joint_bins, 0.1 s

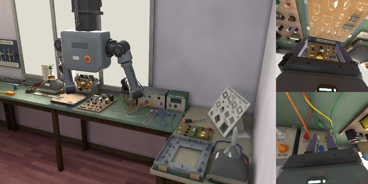R joints 7 18 -34 98 -24 -61 39, 476 -72 85, 45 20 -87, -41 91 0, 29. L joints -5 -10 33 124 53 -100 -87, 336 439 184, 39 -1 -92, 2 100 0, 94. Torso joints 528. Base. Camera -1500 -1006 887, 87 36 -33, 38 -92 0

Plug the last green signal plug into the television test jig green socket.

129 129 124 122 134 136 124 80 128 128 128 128 128 128 128 255 128 128 128 128
